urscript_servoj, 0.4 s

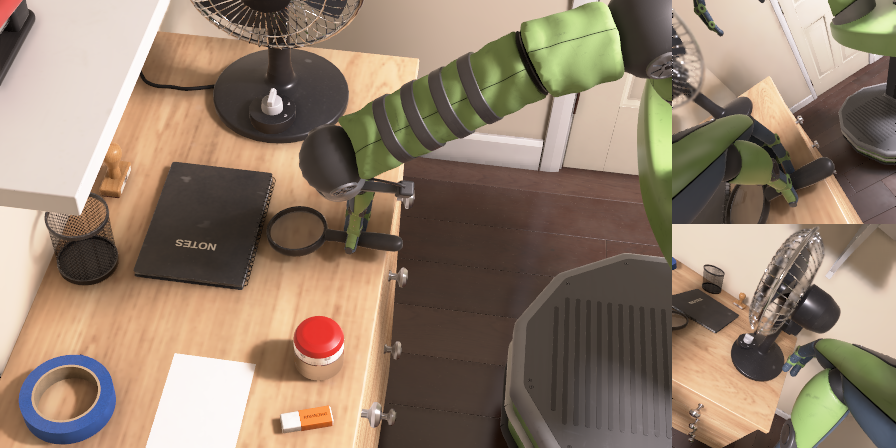R joints -54 17 -14 108 -48 48 66, 520 21 209, 0 0 -100, 100 0 0, 118, tips 15 -28 141, 23 110 144, 6 110 144. L joints 9 29 -12 89 19 68 -118, 594 374 36, 0 7 -100, 0 100 7, 16, tips 13 -27 146, 23 -57 143, 6 -57 144. Torso joints 463. Camera 469 1358 1168, 10 -66 -75, -99 -16 1
servoj([-0.9499, 0.2955, -0.2392, 1.8873, -0.8355, 0.8339, 1.1521]) # right
rq_move(0) # right
set_thumb([0.015, -0.028, 0.141]) # right
set_index([0.023, 0.110, 0.144]) # right
set_middle([0.006, 0.110, 0.144]) # right
servoj([0.1600, 0.5048, -0.2050, 1.5485, 0.3383, 1.1927, -2.0541]) # left
rq_move(221) # left
set_thumb([0.013, -0.027, 0.146]) # left
set_index([0.023, -0.057, 0.143]) # left
set_middle([0.006, -0.057, 0.144]) # left
set_torso([0.463])

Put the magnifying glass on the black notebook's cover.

servoj([0.1459, 0.4755, -0.2020, 1.5233, 0.3259, 1.2399, -2.0201]) # left
rq_move(255) # left
set_thumb([0.018, -0.058, 0.143]) # left
set_index([0.020, -0.038, 0.136]) # left
set_middle([0.006, -0.044, 0.139]) # left
